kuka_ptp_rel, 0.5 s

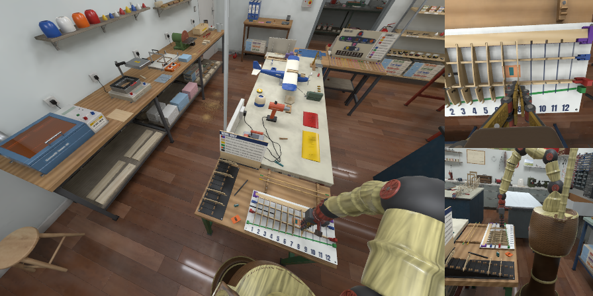R joints 3 20 46 98 -3 18 -17, 465 -29 81, -6 -1 -100, 27 -96 0, 2. Torso joints 415. Base. Camera 40 235 1041, 51 36 -78, 58 -82 0

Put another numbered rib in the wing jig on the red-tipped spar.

PTP_REL {A1 -0.17, A2 1.40, A3 0.46, A4 -0.96, A5 -0.10, A6 -0.91, A7 0.28}
GRIP(0.0)
